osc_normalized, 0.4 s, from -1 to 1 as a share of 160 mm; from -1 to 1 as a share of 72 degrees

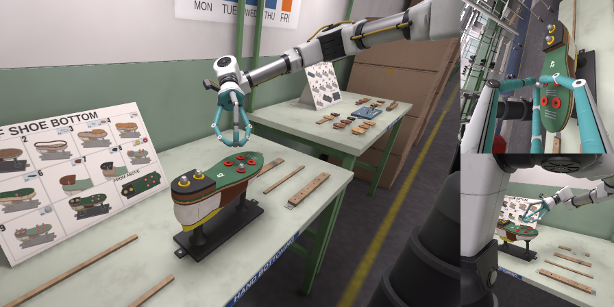R 477 -11 236, -50 73 -46, 27 -37 -89, 10, tips 0 -9 198, 12 5 199, -12 5 199. Base. Camera 242 495 482, 39 -80 -45, -89 -46 5

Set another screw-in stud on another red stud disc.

[0.008, 0.056, -0.158, 0.006, 0.011, -0.001, 1.00, 0.000, 0.000, 0.000, 0.001, 0.007, 0.005, 0.000, 0.000, 0.000, 0.000, 0.000, 0.000]
